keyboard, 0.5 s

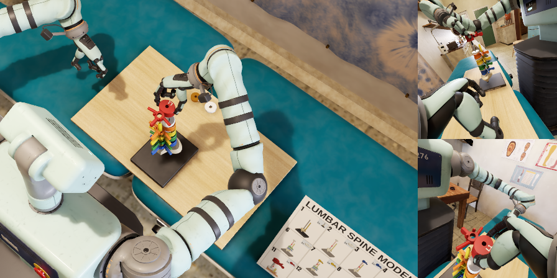R -46 1303 627, -22 89 -41, -89 -1 45, 23, tips 12 15 104, 13 63 105, 5 38 53. L -271 1424 780, -17 90 -39, -91 1 42, 30, tips 13 -10 91, 13 -69 91, 5 -36 63. Camera 2339, 4 92 38, 100 -4 0

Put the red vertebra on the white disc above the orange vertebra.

R> f20 x15 thumb 1 -1 0
